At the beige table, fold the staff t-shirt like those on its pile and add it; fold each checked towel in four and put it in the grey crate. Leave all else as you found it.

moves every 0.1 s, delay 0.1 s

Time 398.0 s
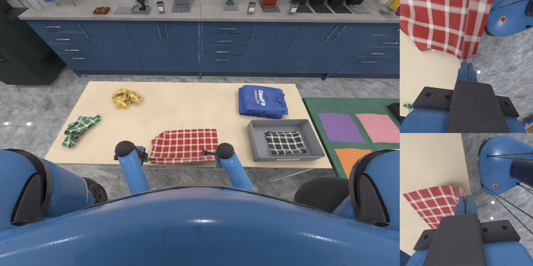C562 R527696303500600509498509400007e563651228 L420695305500600509499509400003e454651229 E500562

hold
hold
hold
hold
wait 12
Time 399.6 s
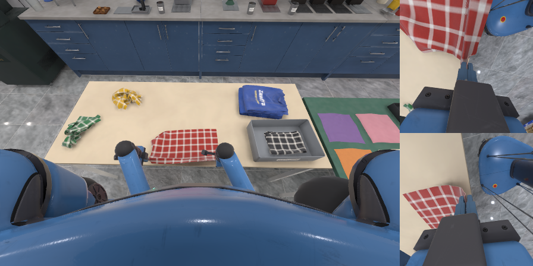C562 R527696303500600509498509400007e563651228 L420695305500600509499509400003e454651229 E500562

hold
hold
hold
hold
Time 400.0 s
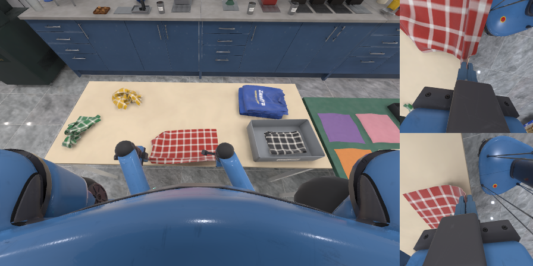C562 R527696303500600509498509400007e563651228 L420695305500600509499509400003e454651229 E500562

hold
hold
hold
hold
hold
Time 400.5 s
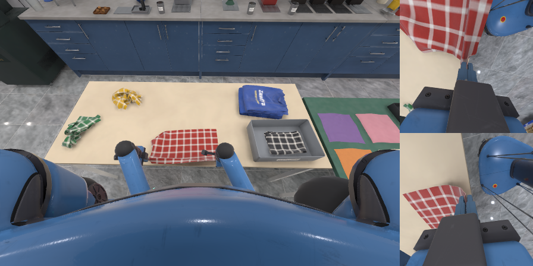C562 R527696303500600509498509400007e563651228 L420695305500600509499509400003e454651229 E500562

hold
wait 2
R500493507503500500500 L499493507502500500500
R501485516506500500500 L499485516506500500500
R502478526509500500500 L499478525509500500500
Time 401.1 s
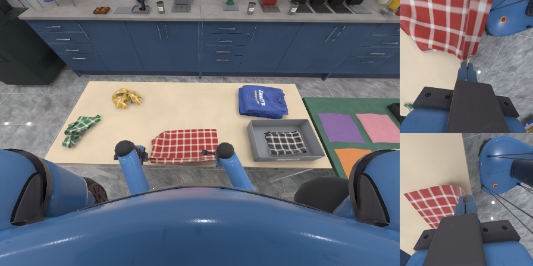C562 R527694305500599511498511401007e563651228 L420694306500599510499510401003e453651230 E500562

R502472532512500500500 L499472532512500500500
R502469535513500499500 L499469535513500500500
R502469535513500499500 L499469535513500500500
R502470535513500499500 L499469535513500500500
